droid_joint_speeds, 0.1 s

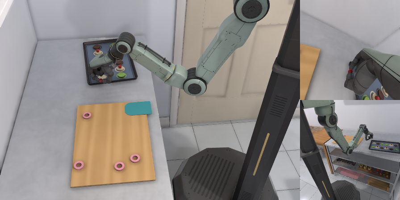R joints -19 17 108 -9 -88 11, 639 176 847, 2 0 -100, 100 8 2, 4, tips 22 38 129, 24 70 131, 8 52 85, -13 49 76. Torso joints 571. Base. Camera -112 1126 1796, 35 -66 -67, -89 -46 0

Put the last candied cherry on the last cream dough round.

[0.37, 0.12, -0.24, 0.23, 0.15, -0.30, 0.98, 0.000, 0.000, 0.000, 0.000, 0.000, 0.000, 0.000, 0.000, 0.000, 0.000, 0.000, 0.000, 0.000, 0.000, 0.000, 0.00]
